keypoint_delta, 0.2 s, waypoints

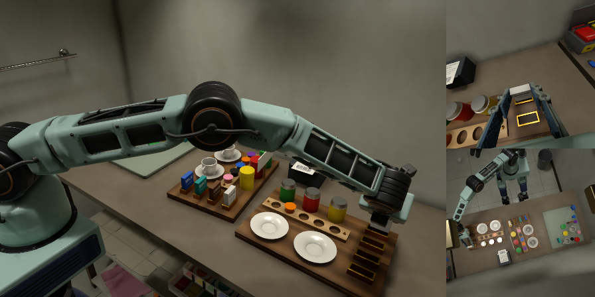R 419 534 604, 43 71 56, 80 -1 -60, 47. Base. Camera 1424, -1 49 87, 100 1 0

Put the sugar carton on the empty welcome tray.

R499516500506498498498498502 B500500500
